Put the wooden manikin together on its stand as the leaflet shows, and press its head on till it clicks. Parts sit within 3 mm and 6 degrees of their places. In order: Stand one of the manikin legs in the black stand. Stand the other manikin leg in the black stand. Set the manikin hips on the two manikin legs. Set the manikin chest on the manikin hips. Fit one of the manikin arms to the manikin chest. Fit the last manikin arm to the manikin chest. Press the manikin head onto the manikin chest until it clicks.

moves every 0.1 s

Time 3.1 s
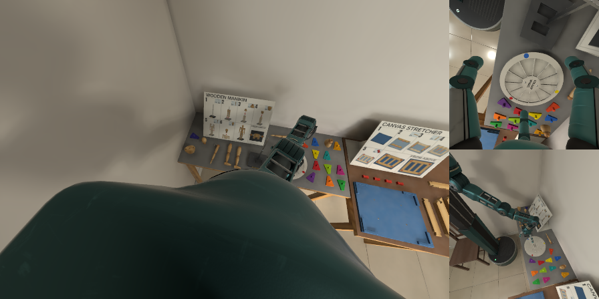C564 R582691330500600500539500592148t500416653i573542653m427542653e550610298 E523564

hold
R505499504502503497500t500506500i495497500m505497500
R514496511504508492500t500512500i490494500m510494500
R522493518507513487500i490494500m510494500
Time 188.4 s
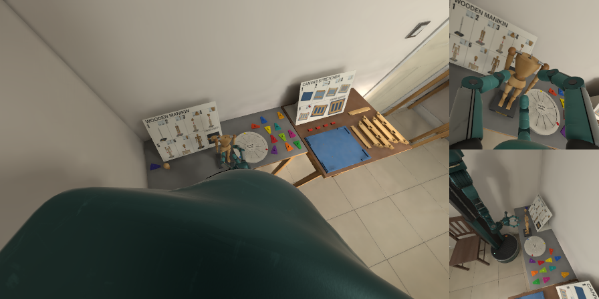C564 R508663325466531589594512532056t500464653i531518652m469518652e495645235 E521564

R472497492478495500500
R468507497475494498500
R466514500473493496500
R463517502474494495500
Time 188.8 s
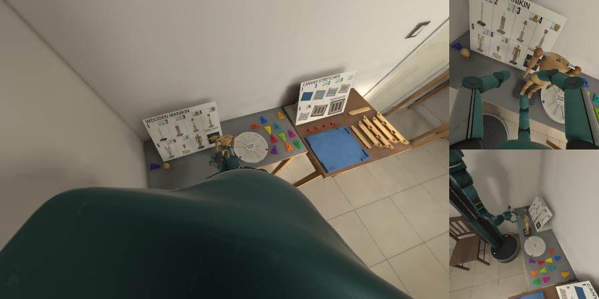C564 R495666322461560570592521533056t500464653i531518652m469518652e498645233 E521564

R461517502475495494500
R458514500477497493500
R455509498479498492500
R452504495482499492500
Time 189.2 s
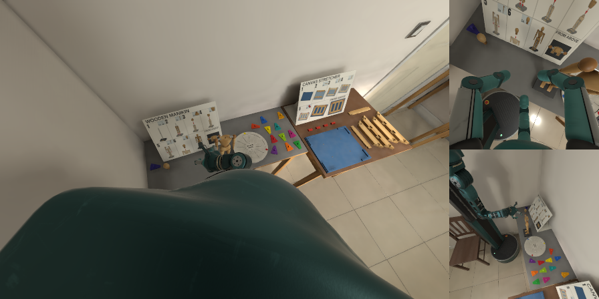C564 R477672321466583543593522530056t500464653i531518652m469518652e505646238 E521564

R449501492484501492500
R446499490485503494500
R442498489487505496500
R440505493487509499500
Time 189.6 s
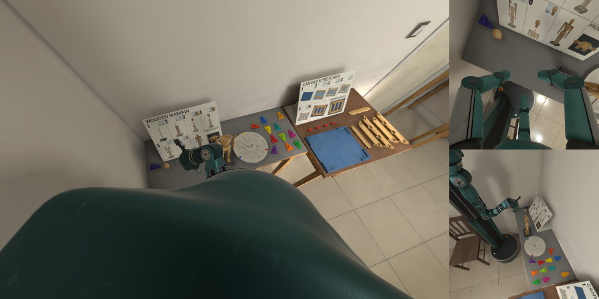C564 R459672318476593527596518523056t500464653i531518652m469518652e505646248 E521564

R440515501487514501500
R445526511487518503500
R451534519489521504500
R457539523490521504500
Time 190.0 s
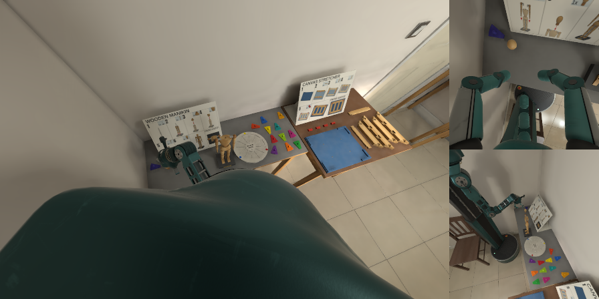C564 R433682320479597513598521494056t500464653i531518652m469518652e497645257 E521564

R461541522492521504500
R466539518494519503500
R471535514496516503500
R479529510498511502500
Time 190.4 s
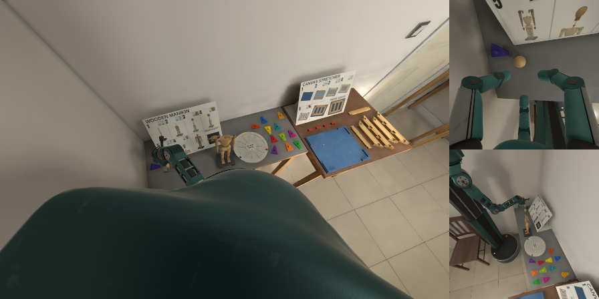C564 R418697327478597508591523467056t500464653i531518652m469518652e489642265 E521564

R488525506500506501500
R495518503
R499510502501501501500
hold
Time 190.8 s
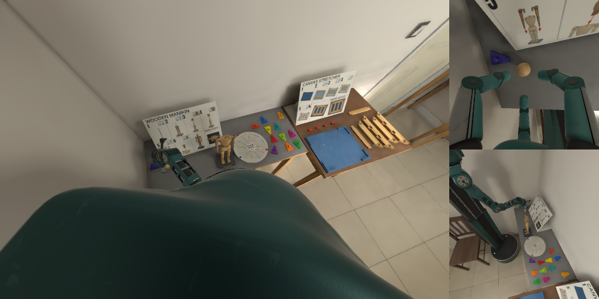C564 R414705328478597509589524462056t500464653i531518652m469518652e486640267 E521564

hold
R501501500
R500501500
hold
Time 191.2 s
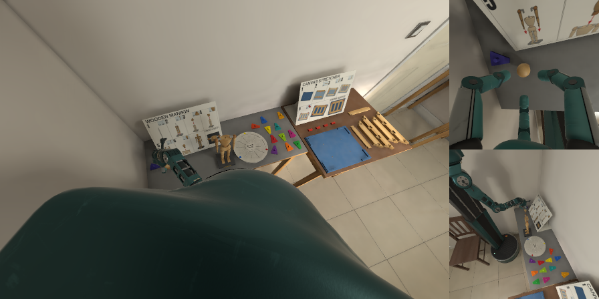C564 R414705329478597510589524462056t500464653i531518652m469518652e486640267 E521564

hold
R497510501
R494521502
R493528503
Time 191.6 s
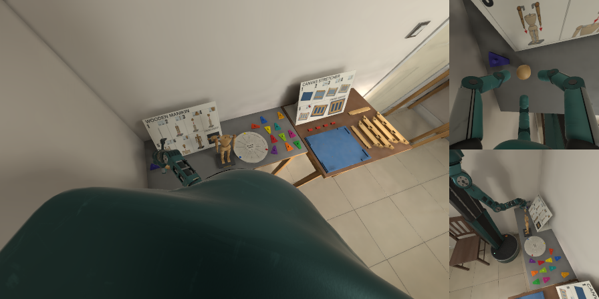C564 R413709329478597510589524462056t500464653i531518652m469518652e484639269 E521564

R493528503t500502500i499499500m502499500
R495523503t500504499i496498499m504497499
R496517502500500500500t500502500i499499500m501499500
R498509501t500503499i496498499m504498499
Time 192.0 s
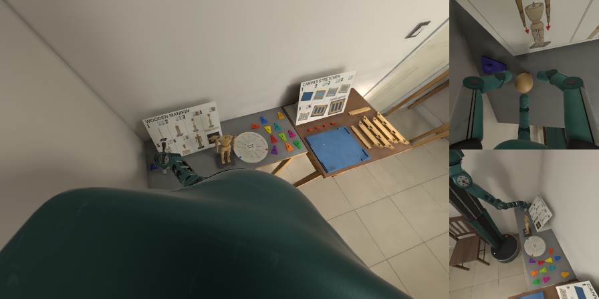C564 R411719330478597509589524462050t500466652i529517652m471517652e478636275 E521564

Rt500499500i501500500m499501500
hold
Rt500501501i499499501m501499501
Rt500504501i497498501m503498501
Rt500504500
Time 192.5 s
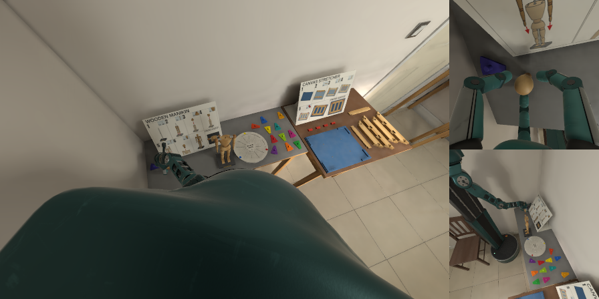C564 R411720330478597509589524462048t500468653i528516653m472516653e478635276 E521564

Rt500506500i496497500m505497500
Rt500506500i495497500m505497500
Ri495497500m505497500
Rt500505500i495497500m505497500
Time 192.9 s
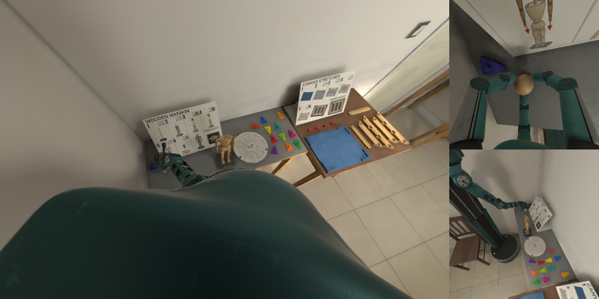C564 R411720330478597509589524462035t500474653i523513653m477513653e478635276 E521564

Rt500506500i495497500m505497500
Rt500503500i495497500m502499500
Rt500505498i494496497m507496497
Rt500514493i483490490m518490490
